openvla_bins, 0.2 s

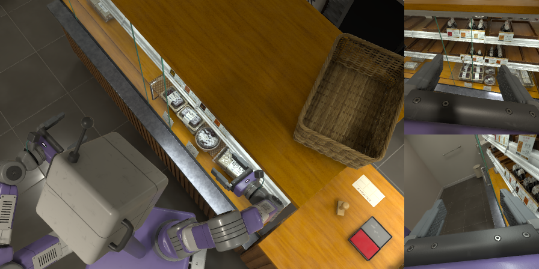R 82 108 1402, -67 -63 39, 74 -49 46, 94. L -411 -20 1227, 61 -57 56, 71 71 -5, 94. Camera 1922, 3 -37 -93

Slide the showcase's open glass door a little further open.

128 128 128 128 128 128 146 128 128 128 128 128 128 255
